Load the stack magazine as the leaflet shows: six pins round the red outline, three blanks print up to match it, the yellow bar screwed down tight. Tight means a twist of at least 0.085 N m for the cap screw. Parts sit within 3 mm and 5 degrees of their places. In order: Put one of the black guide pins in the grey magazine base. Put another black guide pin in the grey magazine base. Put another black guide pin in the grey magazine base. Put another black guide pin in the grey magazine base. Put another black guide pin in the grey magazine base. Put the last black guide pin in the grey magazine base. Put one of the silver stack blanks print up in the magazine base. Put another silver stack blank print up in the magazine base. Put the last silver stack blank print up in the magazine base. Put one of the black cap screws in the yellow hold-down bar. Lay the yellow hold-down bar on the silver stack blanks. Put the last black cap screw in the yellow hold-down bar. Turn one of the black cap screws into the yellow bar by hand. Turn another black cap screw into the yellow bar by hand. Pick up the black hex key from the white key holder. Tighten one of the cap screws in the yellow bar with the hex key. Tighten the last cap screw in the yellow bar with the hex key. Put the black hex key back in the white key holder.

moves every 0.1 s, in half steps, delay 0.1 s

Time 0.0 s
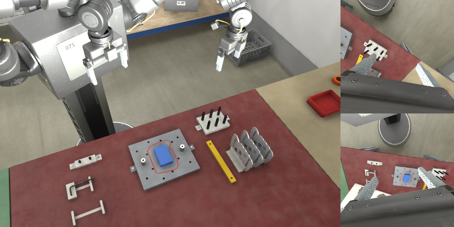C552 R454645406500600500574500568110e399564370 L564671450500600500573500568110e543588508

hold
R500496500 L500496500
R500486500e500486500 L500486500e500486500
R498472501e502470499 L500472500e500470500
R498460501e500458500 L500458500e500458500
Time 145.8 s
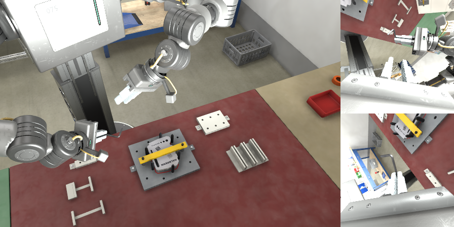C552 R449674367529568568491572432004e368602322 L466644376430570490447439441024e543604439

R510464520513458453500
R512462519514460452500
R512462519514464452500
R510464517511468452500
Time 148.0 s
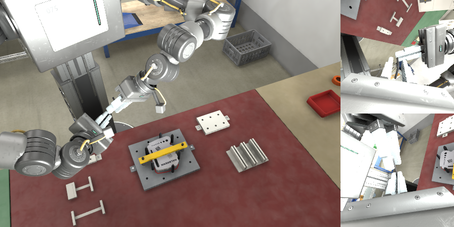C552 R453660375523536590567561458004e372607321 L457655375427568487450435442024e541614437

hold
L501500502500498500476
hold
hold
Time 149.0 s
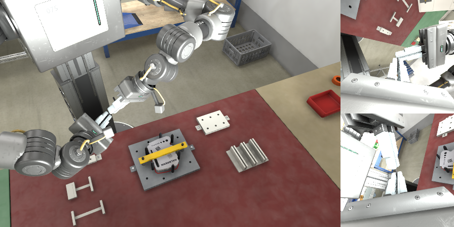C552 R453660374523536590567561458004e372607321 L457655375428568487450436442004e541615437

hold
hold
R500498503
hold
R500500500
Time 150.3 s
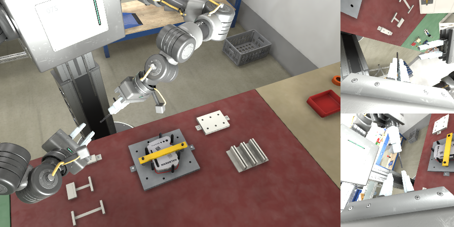C552 R437654353524536590567561458024e359596322 L458656375429569487453440435004e540615436

R440492453500498500500 L516528491542460489500
R462494469 L518530491543456488500
R480498483 L519528488540452487500
R492500493 L516528491539452489500
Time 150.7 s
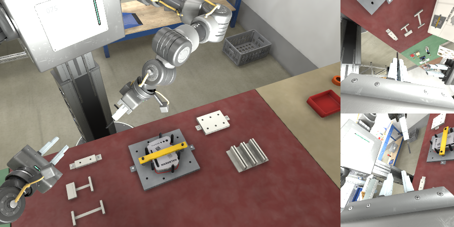C552 R426652344524536590567561458024e356592323 L460661373437577489470463412004e538614433

L517528490538450487500e483474480
L516528491536450488500e484470482
L517528490535448487500e480474480
L517530490532448486500e480476480
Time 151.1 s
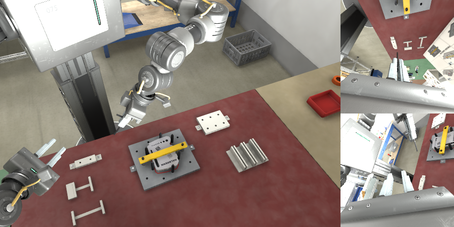C552 R425652343523536590567561458024e357591323 L464667371448585490503491400004e534610429

L517528490529446486500e477472482
L516528491529444486500e477476480
L517526490528444487500e474486479
L518528491525444487500e473484480
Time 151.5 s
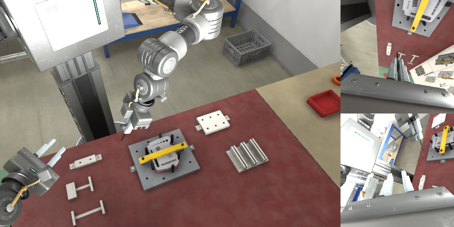C552 R425652343523536590567561458024e357590323 L467674369460591493542511410004e529605424

L517526490524444485500e472482479
L517526490521442484500e469484478
L517528490520442483500e469486478
L517526490518442484500e470484480
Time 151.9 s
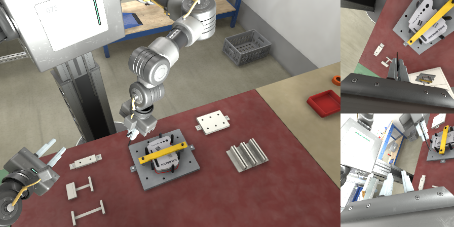C552 R425652343523536590567561458024e357591323 L471680366473596495576519438004e523602420

L516526491515440484500e467490479
L517526490512440483500e467498479
L517526490510440483500e464496479
L516526491510440483500e462500479
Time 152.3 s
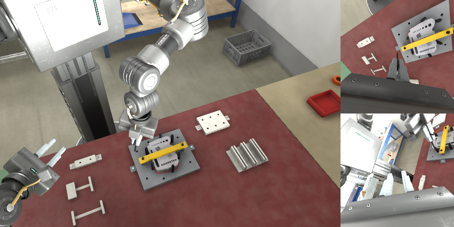C552 R425652343523536590567561458024e357591323 L475686364486599498597513479004e516600415

L515528494507444482500e466512481
L514534495505454486500e474524485
L511534494501470492500
L506532498
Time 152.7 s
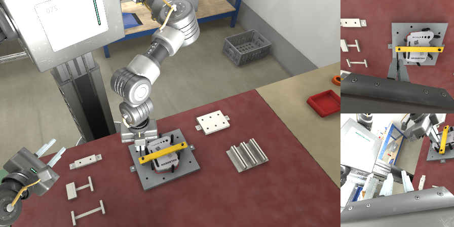C552 R425652343523536590567561458024e357591323 L478693362499600501598501521004e508604411

L503522500499498498500
hold
L498502501500500500500
hold
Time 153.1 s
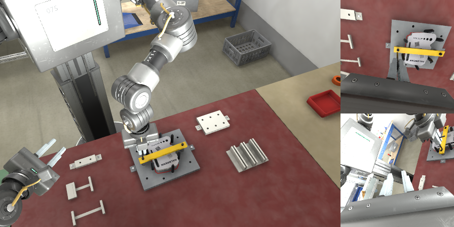C552 R425652343523536590567561458024e357591323 L479697362500600500597500524004e508606411

hold
hold
L499500508500502500500
L498500514500506500500
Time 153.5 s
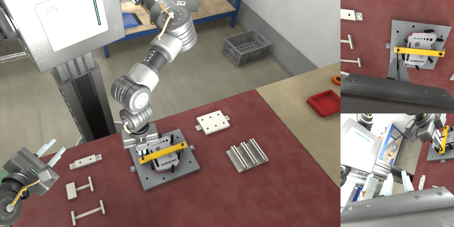C552 R425652343523536590567561458024e357591323 L479697362500600500597500524004e508606411

L497502512500506500500
L498502507499504498500
L498504504499504498500
L500506503500504500500
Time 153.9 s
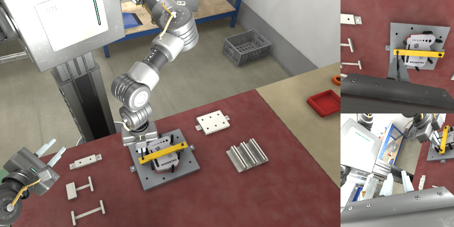C552 R425652343523536590567561458024e357591323 L478697364500600500598500521004e509606411

L500506500500508500500
L500504500500514500500
L500502500500526500500
L498504501500538500500
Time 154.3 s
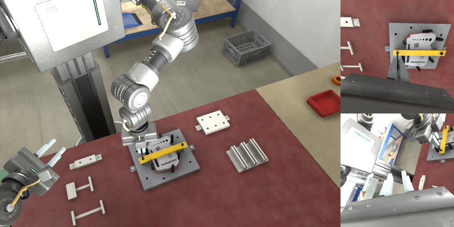C552 R425652343523536590567561458024e357591323 L478698364501600500599500512004e509606411

L498504501500554500500
R500500500 L498504501500564500500e493480498
L500504500500570500500
L501504502500572500500
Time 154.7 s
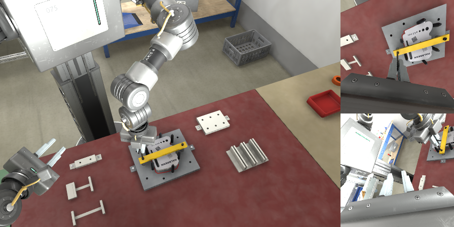C552 R425652343523536590567561458024e357591323 L478698364500600500598500478004e509604411

L500506503500572500500
L500506503500570500500
L500506503500570500500
L500506503500572500500
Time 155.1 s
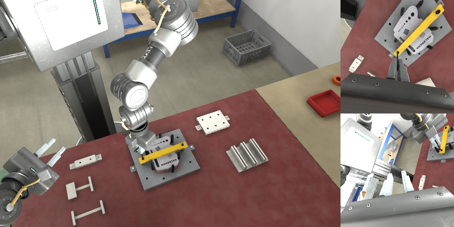C552 R425652343523536590567561458024e357591323 L477698365500600499574500432004e508600411

L500506503502572499500e485480496
L501506502502572499500
L501506502500570500500e496500498
L501506502500570500500
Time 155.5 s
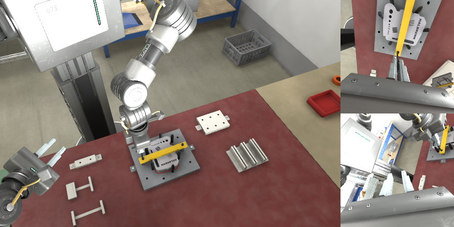C552 R425652343523536590567561458024e357591323 L477698365500600500524500403004e505596410

L501506502501572502500e500500500
L502506503500572500500e500502500
L501506504500572500500
L500506503500570500500e499506498
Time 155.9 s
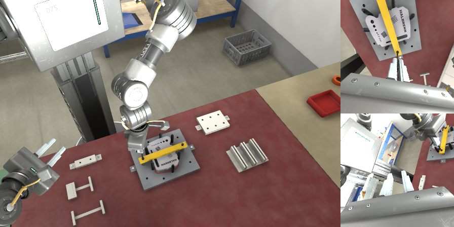C552 R425652343523536590567561458024e357591323 L477698365499600500478500402004e505596410

L500504503501570502500
L500500503501570502500e503506500
L500500503500572500500
L500500503500572500500e500500500
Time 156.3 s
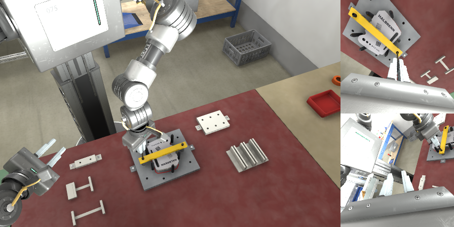C552 R425652343523536590567561458024e357591323 L478699365499600501428500431004e505596410

L500500503500570500500e503504500
L501500502501570502500
L501500502501572502500e500500500
L500500500500570500500e504500502
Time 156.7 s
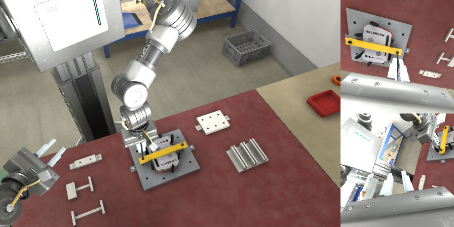C552 R425652343523536590567561458024e357591323 L478699366500600501405500470004e505596410

L500500500500570500500e503506500
L500500500501572502500
L500500500501572502500e500500500
L500500500498568501500e507502502
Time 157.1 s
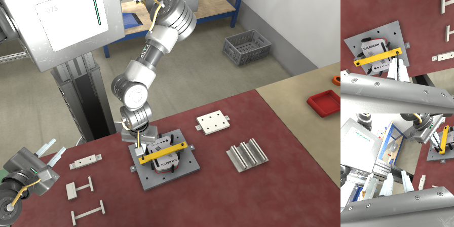C552 R425652343523536590567561458024e357591323 L478699366500600501402500522004e505596410

L498500501498552501500
L498500501501534502500
L497500500501526502500e503506500
L497500500501524502500
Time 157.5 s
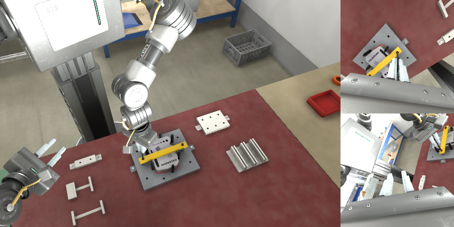C552 R425652343523536590567561458024e357591323 L479699366501600501419500559004e505596410

L498500501501522502500e503506500
L498500501500522503500
L498500501498524501500
L497500500501524502500
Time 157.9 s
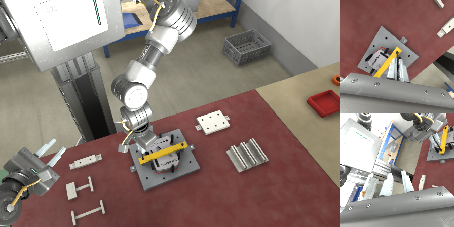C552 R425652343523536590567561458024e357591323 L479699365501600501429500570004e505596410

L497500500501524502500
L498500501501524502500e504500502
L498500501498524501500
L498500501500526500500e506510501
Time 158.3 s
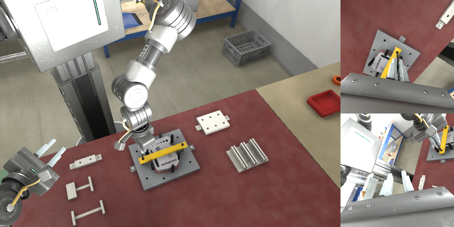C552 R425652343523536590567561458024e357591323 L479699365501600501443500582004e505596410

L497500500501542502500
L497500500501556502500e503504500
L497500500501550502500
L498500501501534502500
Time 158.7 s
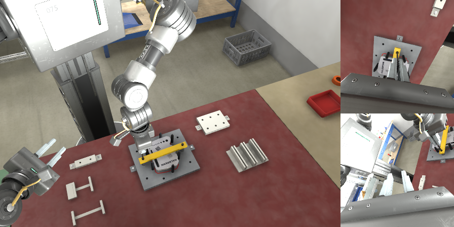C552 R425652343523536590567561458024e357591323 L479699365501600501469500595004e505596410

L498500501501526502500
L498500501501524502500
L498500501501524502500e504500502
L497500502500524500500
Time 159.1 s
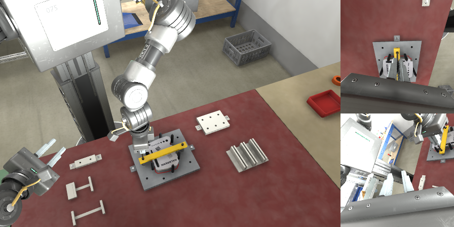C552 R425652343523536590567561458024e357591323 L479699365501600501493499600004e504596410

L497500502500524500500e507506502
L498500501501524502500
L498500501501524502500
L498500501500494500500
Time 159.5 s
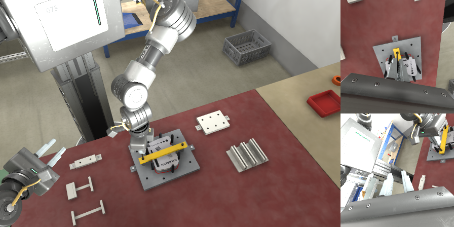C552 R425652343523536590567561458024e357591323 L479699365501600500508499600004e505596410

hold
hold
hold
hold
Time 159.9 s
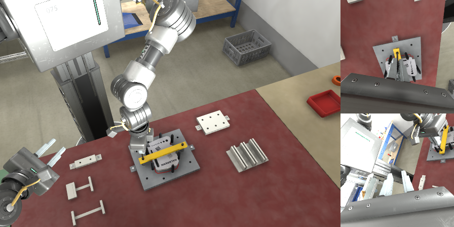C552 R425652343523536590567561458024e357591323 L479699365501600500506500600004e505597410

L501498502500494500500
L502496503498488501500
L502494503500490503500
L502492503501494502500
